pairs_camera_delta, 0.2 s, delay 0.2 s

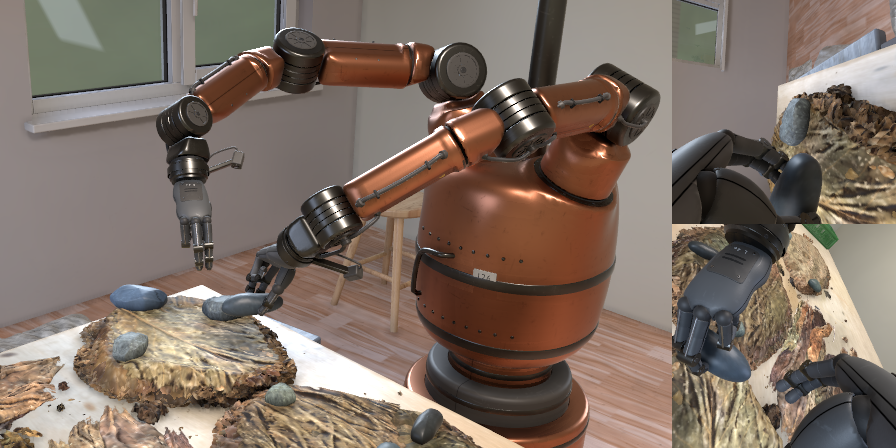R -210 47 1303, 0 93 36, 20 35 -92, 60, tips 13 3 105, 20 76 106, 5 75 105, -9 33 56. L -121 123 1294, -47 87 15, 35 33 -88, 34, tips 14 -18 104, 20 -64 105, 5 -66 105, -9 -35 47. Camera 697, 5 -94 -34

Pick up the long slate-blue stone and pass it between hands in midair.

R: position x=+0 y=+0 z=+0 rotation rx=-0.1 ry=+0.0 rz=+0.1 grip=+1 thumb thumb_x=+0 thumb_y=+0 thumb_z=+0 index index_x=+0 index_y=+0 index_z=+0 middle middle_x=+0 middle_y=+1 middle_z=+0 ring ring_x=+0 ring_y=+0 ring_z=+0 | L: position x=-18 y=-33 z=+28 rotation rx=-1.4 ry=+6.5 rz=+4.8 grip=-15 thumb thumb_x=+1 thumb_y=-26 thumb_z=-9 index index_x=-1 index_y=+11 index_z=-2 middle middle_x=+0 middle_y=+17 middle_z=-5 ring ring_x=+0 ring_y=+0 ring_z=-1
